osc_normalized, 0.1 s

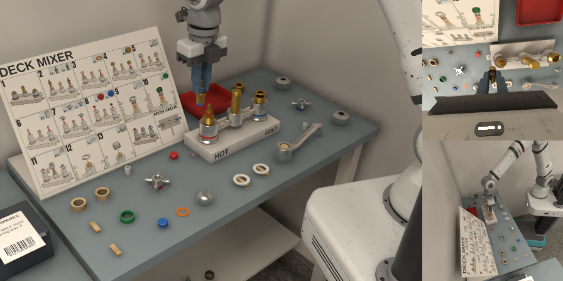R 505 316 190, -1 0 -100, 39 -92 -1, 15. Camera -453 610 725, 78 -27 -57, -29 -95 4

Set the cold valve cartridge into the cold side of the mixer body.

[0.058, -0.134, 0.009, 0.000, 0.000, 0.000, 0.82]
